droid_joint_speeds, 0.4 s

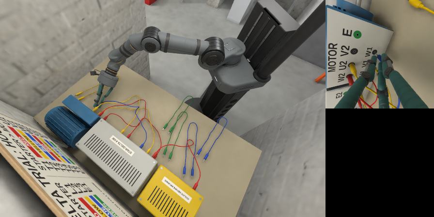R joints -18 39 77 56 -88 -57 -74, 838 40 64, 60 55 -57, 38 -83 -41, 16. Torso joints 817. Base. Camera 586 518 831, -13 -43 -90, -97 25 3

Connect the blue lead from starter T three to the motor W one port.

[0.03, -0.08, 0.03, -0.06, -0.01, 0.03, 0.04, 1.00, 0.000, 0.000, 0.000, 0.000]
